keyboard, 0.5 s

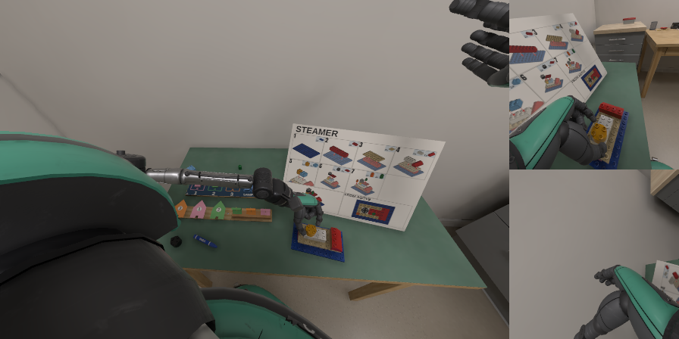R 324 44 332, -34 -15 93, 89 28 37, 96, tips 15 -12 123, 21 106 124, 4 106 125, -13 107 122, -28 104 102. L 151 502 223, 24 87 -43, -87 -1 -50, 26, tips 15 -18 124, 16 -75 125, 6 -43 74, -10 -40 66, -21 -39 60. Base. Head 34 44. Camera 578, -3 73 68, 100 4 0

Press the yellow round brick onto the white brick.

L> d22 r14 w10
